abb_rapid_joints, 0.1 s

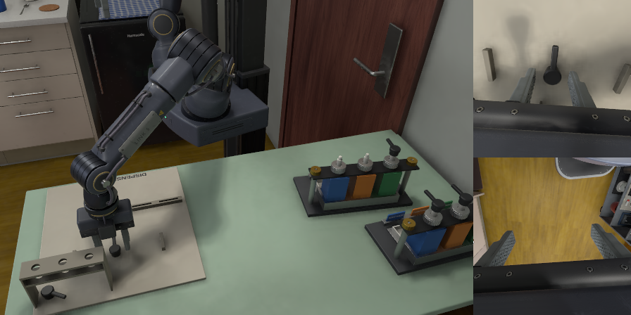R joints 20 -22 18 115 -13 85 -2, 252 -279 304, 0 0 -100, 0 100 0, 110. L joints 49 43 22 72 -38 60 63, 471 532 33, 0 1 -100, -98 18 0, 47. Torso joints 533. Base. Camera 510 1196 775, -37 -69 -62, -88 47 1
T_ROB_R: MoveAbsJ [20.3,-22.3,18.1,114.9,-13.2,85.3,-2.4], vmax, fine, tool0;
T_ROB_R: g_MoveTo 110.0;
T_ROB_L: MoveAbsJ [49.3,43.5,22.1,72.3,-37.5,59.5,62.7], vmax, fine, tool0;
T_ROB_L: g_MoveTo 46.6;
Set_torso [532.6];
Set_base [0.0,0.0,0.0];

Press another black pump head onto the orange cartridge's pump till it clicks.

T_ROB_L: MoveAbsJ [49.5,44.4,22.2,72.6,-38.3,58.4,63.3], vmax, fine, tool0;
